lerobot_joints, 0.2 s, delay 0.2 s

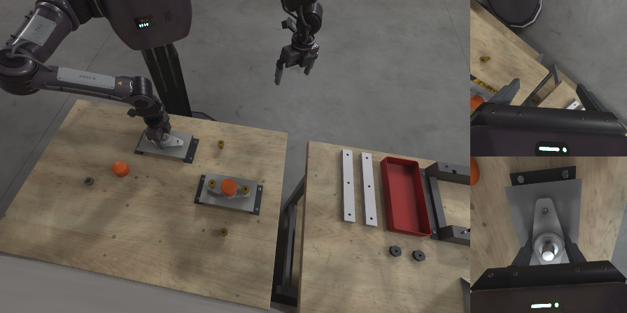R joints 93 34 -117 113 -65 -8 112, 390 -124 55, 2 1 -100, -82 58 -1, 58. L joints -28 133 21 102 -67 33 128, 470 374 276, 0 0 -100, 0 100 0, 110. Torso joints 805. Base. Camera 973 -83 896, -42 20 -89, 41 91 1
{"right_j1.pos": 93.2, "right_j2.pos": 34.4, "right_j3.pos": -117.3, "right_j4.pos": 113.3, "right_j5.pos": -64.8, "right_j6.pos": -8.4, "right_j7.pos": 111.8, "right_grip.pos": 53, "left_j1.pos": -28.1, "left_j2.pos": 132.9, "left_j3.pos": 21.3, "left_j4.pos": 101.9, "left_j5.pos": -67.1, "left_j6.pos": 33.1, "left_j7.pos": 127.5, "left_grip.pos": 100, "t1.pos": 804.6, "forward.pos": 0.0, "left.pos": 0.0, "turn_left.pos": 0.0}

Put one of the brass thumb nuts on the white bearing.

{"right_j1.pos": 93.5, "right_j2.pos": 34.4, "right_j3.pos": -117.1, "right_j4.pos": 113.5, "right_j5.pos": -65.2, "right_j6.pos": -8.1, "right_j7.pos": 112.0, "right_grip.pos": 66, "left_j1.pos": -28.1, "left_j2.pos": 132.9, "left_j3.pos": 21.3, "left_j4.pos": 101.9, "left_j5.pos": -67.1, "left_j6.pos": 33.1, "left_j7.pos": 127.5, "left_grip.pos": 100, "t1.pos": 804.5, "forward.pos": 0.0, "left.pos": 0.0, "turn_left.pos": 0.0}
